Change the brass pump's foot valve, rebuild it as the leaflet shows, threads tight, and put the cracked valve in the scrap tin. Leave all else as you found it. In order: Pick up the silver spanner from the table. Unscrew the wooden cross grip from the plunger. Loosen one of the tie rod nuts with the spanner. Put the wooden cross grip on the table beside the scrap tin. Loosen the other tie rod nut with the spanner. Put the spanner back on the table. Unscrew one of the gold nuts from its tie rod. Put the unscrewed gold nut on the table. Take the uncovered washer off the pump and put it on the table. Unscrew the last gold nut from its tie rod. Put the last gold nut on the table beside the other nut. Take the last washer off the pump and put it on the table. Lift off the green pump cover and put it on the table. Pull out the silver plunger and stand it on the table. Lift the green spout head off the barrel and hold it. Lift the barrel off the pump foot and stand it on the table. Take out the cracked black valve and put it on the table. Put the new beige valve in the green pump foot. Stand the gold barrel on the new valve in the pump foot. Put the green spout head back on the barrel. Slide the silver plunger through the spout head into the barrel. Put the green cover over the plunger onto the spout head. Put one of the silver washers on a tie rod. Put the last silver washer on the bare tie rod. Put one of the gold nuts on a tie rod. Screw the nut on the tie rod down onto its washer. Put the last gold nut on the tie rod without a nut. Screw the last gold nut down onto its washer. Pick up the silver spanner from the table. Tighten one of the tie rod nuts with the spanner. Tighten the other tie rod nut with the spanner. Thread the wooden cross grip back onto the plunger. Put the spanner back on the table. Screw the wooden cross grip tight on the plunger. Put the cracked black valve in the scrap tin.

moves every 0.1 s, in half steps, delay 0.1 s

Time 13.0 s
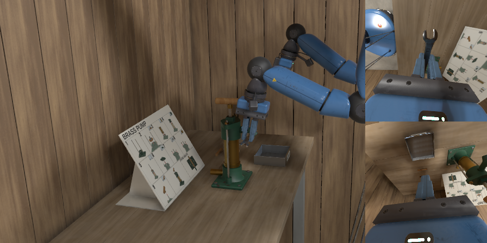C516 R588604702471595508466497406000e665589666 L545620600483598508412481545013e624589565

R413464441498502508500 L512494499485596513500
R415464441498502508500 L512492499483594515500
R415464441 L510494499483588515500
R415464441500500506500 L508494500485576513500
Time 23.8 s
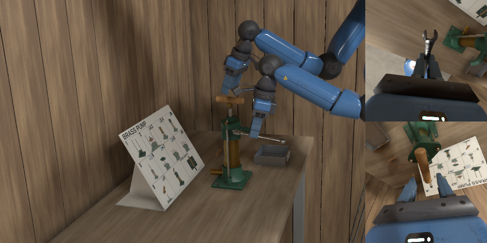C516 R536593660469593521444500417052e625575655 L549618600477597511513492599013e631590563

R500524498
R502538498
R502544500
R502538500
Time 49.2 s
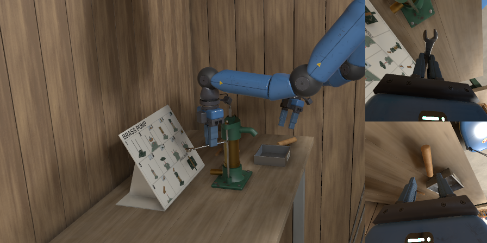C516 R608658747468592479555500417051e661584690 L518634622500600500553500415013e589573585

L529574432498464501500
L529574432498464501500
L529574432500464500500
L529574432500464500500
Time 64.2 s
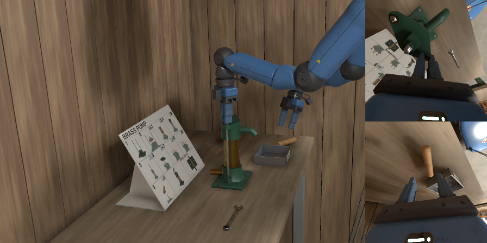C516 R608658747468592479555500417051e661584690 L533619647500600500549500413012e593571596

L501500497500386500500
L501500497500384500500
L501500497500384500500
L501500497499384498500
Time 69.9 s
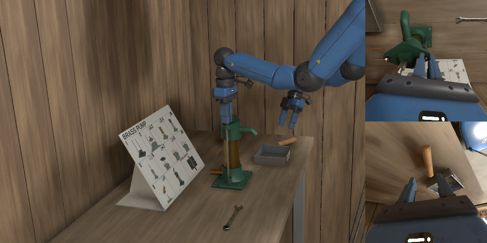C516 R608658747469593479555500417051e661584690 L533619647500600500454500411012e593571596

L501498497500384500500
L501498497500384500500
L501498497500386500500
L501498497500386500500
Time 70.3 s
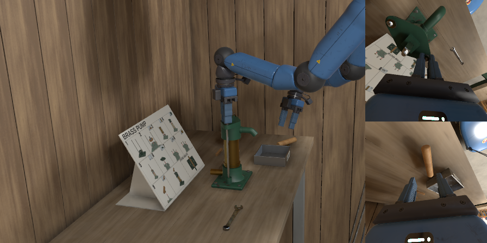C516 R608658747469593479555500417051e661584690 L533619648500600500539500408012e593571596

L501498497500384500500
L501498497499384498500
L501498497499384498500
L501498497500384500500
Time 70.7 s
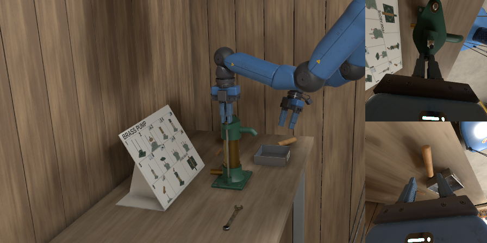C516 R608658747469593479555500417051e661584690 L533619648500600500595500470012e593571596

L501498497500386500500
L501498497500394500509
L501498497498432501500
hold
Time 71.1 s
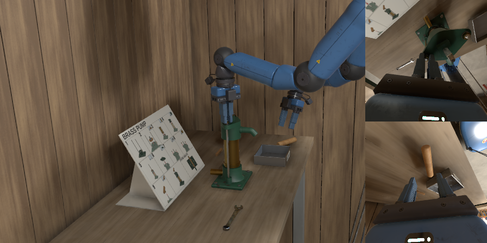C516 R608658747469593479555500417051e661584690 L533619648500600501585499552012e593571596

hold
L501498497500500500500
hold
L500500500500508500500
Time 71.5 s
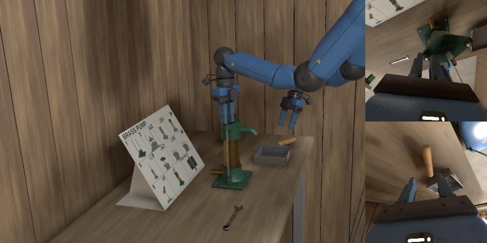C516 R608658747468593479555500417051e661584690 L533619647500600500579500561021e593571596

L501500502500550500500
L501500502500592500500
L500498500500612500500
L499498498500614500500
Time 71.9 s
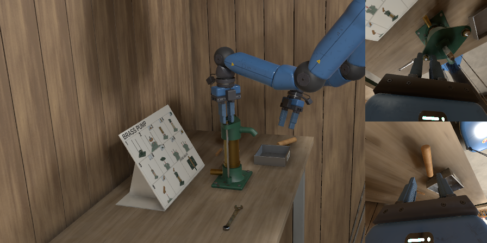C516 R608658747468593479555500417051e661584690 L533619647500600500596500529021e593571596

L499498498500614500500
L500500500500616500500
L500500500500616500500
L500500500500616500500
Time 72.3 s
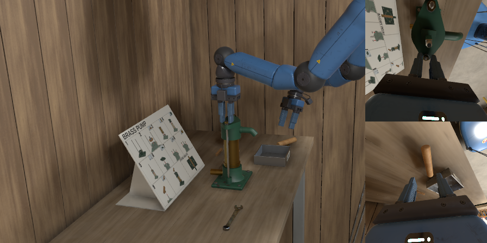C516 R608658747468593479555500417051e661584690 L533619647500600500584500445021e593571596

L500500500500614500500
L500500500500614500500
L502498499500616500500
L502498499500616500500
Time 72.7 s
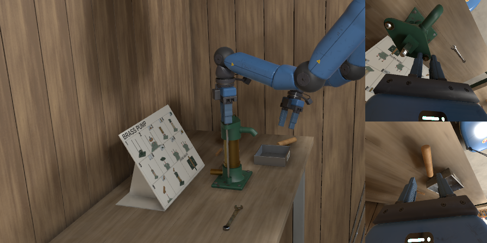C516 R608658747468593479555500417051e661584690 L533619647500600500512500401021e593571596

L500500500498614501500
L500500500498614501500
L500500500500616500500
L500500500500616500500
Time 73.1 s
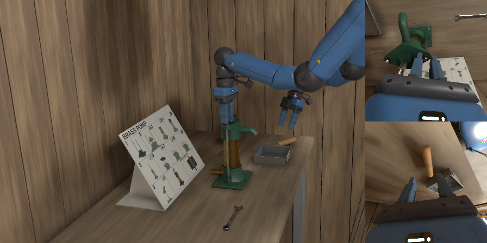C516 R608658747468593479555500417051e661584690 L533619647500600500432500427021e593571596

L500498500500614500500
L500498500500614500500
L500500500500614500500
L502500499500616500500
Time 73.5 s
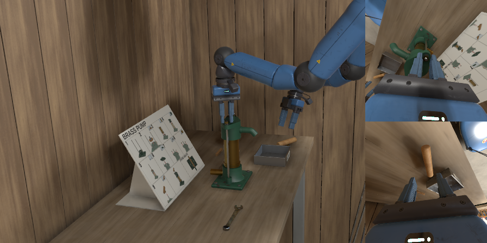C516 R608658747468593479555500417051e661584690 L533619647500600500400500505021e593571596

L502498499500616500500
L500500500500614500500
L500500500500614500500
L500498500500608500488
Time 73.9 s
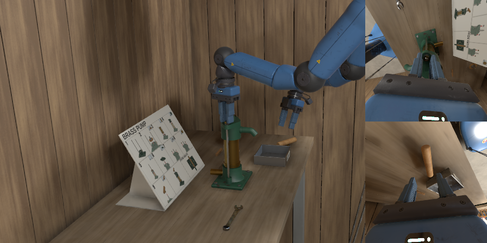C516 R608658747468593479555500417051e661584690 L533619647500600500440500580021e593571596

L500498500500568500500
hold
hold
L501500497501500502500
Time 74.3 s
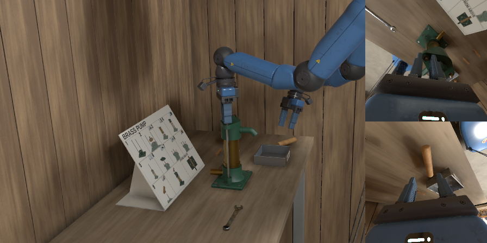C516 R608658747468593479555500417051e661584690 L533619647500600500487500599019e593571596

hold
hold
hold
L501500497499452498500
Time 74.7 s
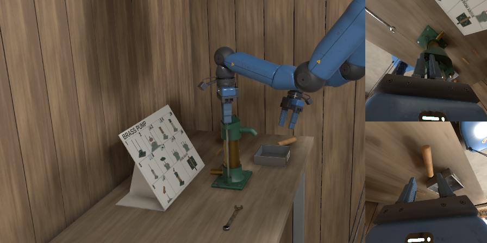C516 R608658747468592479555500417051e661584690 L533619648500600500487499599012e594571596

L501500497499404498500
L501500497500386500500
L501500497500382500500
L501500497500382500500
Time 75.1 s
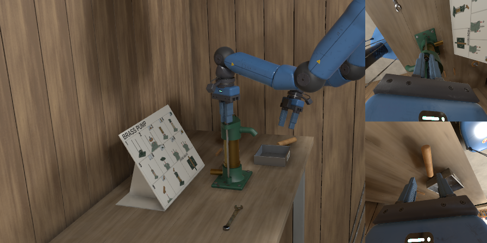C516 R608658747468592479555500417051e661584690 L533619647500600501428499569012e593571596

L501500497499384498500
L501500497499384498500
L501500497500384500500
L501500497500384500500
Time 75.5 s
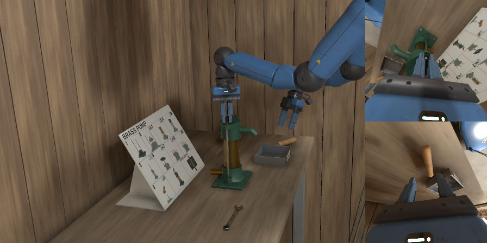C516 R608658747468592479555500417051e661584690 L533619647500600500401500489012e593571596

L501500497499384498500
L501500497499384498500
L501500497500384500500
L501500497500384500500
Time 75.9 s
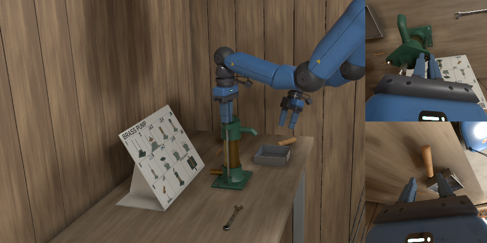C516 R608658747468592479555500417051e661584690 L533618647500600500444500417012e593571596

L501500497499384498500
L501500497499384498500
L501500497500382500500
L501500497500384500500
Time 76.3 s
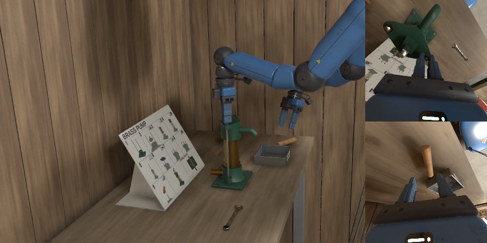C516 R608658747468592479555500417051e661584690 L533618648500600500528500404012e593571596

L501500497500384500500
L501500497499384498500
L501500497499384498500
L501500497500384500500
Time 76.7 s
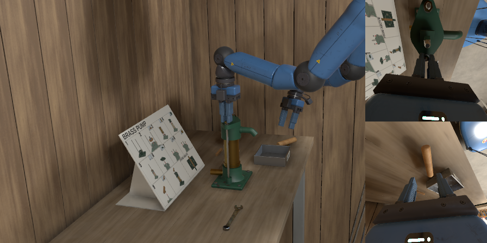C516 R608658747468592479555500417051e661584690 L533618648500600500592500460012e593571596

L501500497500384500500
L501500497500384500500
L501500497499392498509
L501500497497432499500
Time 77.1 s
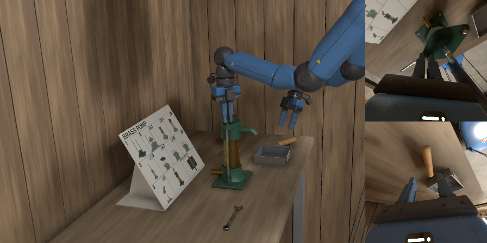C516 R608658747468592479555500417051e661584690 L533618648500600501590500544012e593571596

hold
hold
L500498500500508500500
L500498500500548500500
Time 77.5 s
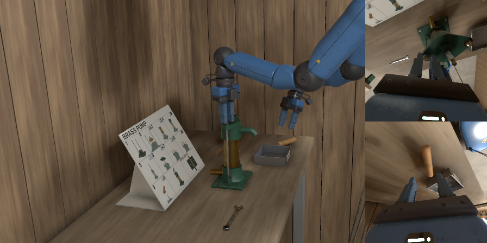C516 R608658747468593479555500417051e661584690 L533618647500600500580500560021e593571596

L500498500500592500500
L500500500500612500500
L500500500502614499500
L500500500502614499500
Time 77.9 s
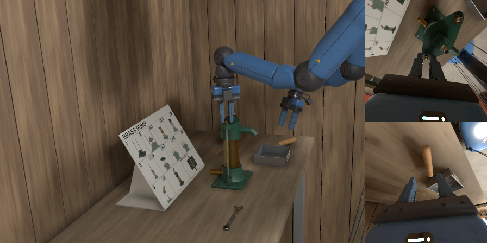C516 R608658747468593479555500417051e661584690 L533618647500600500600500497021e593571597

L500498500500616500500
L502498499500616500500
L502500499500616500500
L500500500500614500500
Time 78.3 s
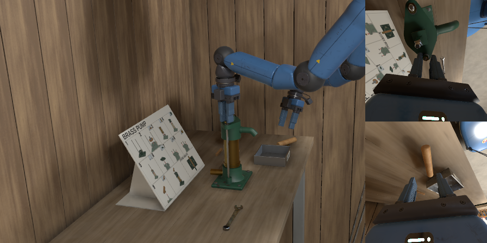C516 R608658747468593479555500417051e661584690 L533618647500600500562500421021e593571597

L500500500500614500500
L500498500500616500500
L500500500500616500500
L500500500500614500500
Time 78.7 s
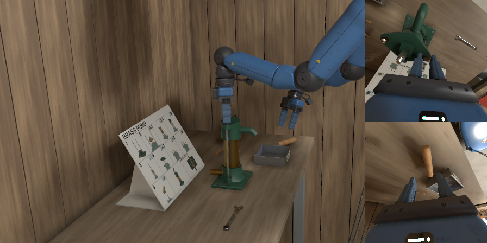C516 R608658747468593479555500417051e661584690 L533618647500600500479500402021e593571596

L500500500500614500500
L500498500500614500500
L499498498500616500500
L499500498500616500500
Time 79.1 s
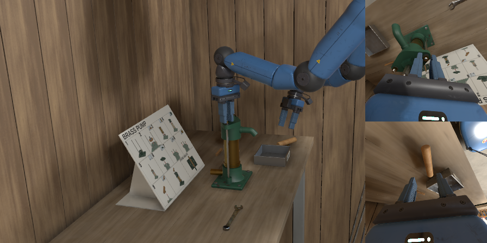C516 R608658747468593479555500417051e661584690 L533618647500600500412500453021e593571596

L502500499500614500500
L502500499500614500500
L500500500500616500500
L500500500500616500500
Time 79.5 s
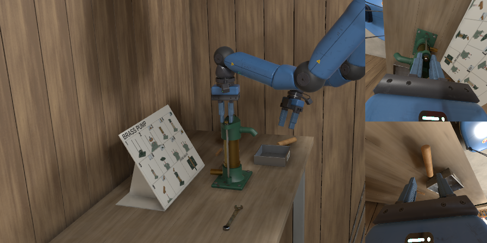C516 R608658747468593479555500417051e661584690 L533618647500600500407500537021e593571596

L500498500500614500500
L500498500500614500500
L500498500500608500488
L502500499500568500500
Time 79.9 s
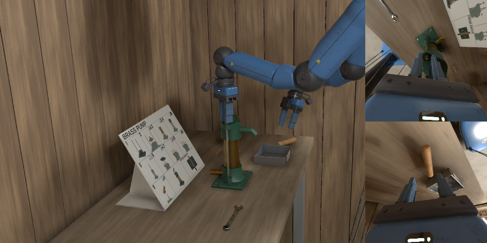C516 R608658747468593479555500417051e661584690 L533618647500600500468500595021e593571596

hold
hold
L501500497500492500500
L501500497500454500500
